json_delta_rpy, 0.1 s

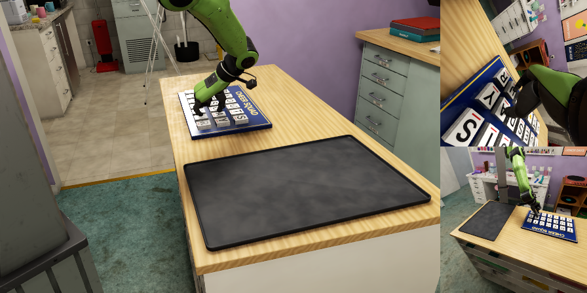R 117 -655 925, 38 -32 -87, 51 86 -9, 27, tips 15 17 124, 14 75 124, 7 43 74, -10 40 66. Base. Camera -640 -8 1344, 65 -59 -48, -69 -72 -7

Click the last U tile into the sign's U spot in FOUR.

{"arm": {"position": {"x": -0.3, "y": 0.1, "z": 0.2}, "rotation": {"roll": 0.3, "pitch": -0.1, "yaw": 0.1}, "index": {"index_x": 0.7, "index_y": 0.1, "index_z": 1.0}}}
